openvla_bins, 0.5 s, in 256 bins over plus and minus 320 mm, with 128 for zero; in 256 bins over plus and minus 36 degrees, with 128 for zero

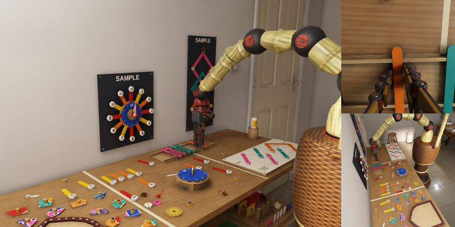R 161 160 1616, 0 98 21, -71 15 -69, 22. Base. Camera 527, 1 -98 -21

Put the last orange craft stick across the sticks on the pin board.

128 128 128 128 128 128 32 128 128 128
